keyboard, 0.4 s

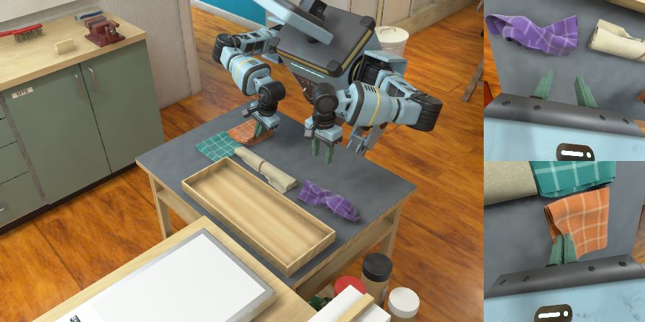R 2 1011 1453, -26 94 23, -62 -34 71, 3. L 198 914 1173, 1 100 0, -64 1 77, 43. Base. Camera 1890, -4 62 79, 100 6 0

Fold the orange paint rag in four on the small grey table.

R> z7
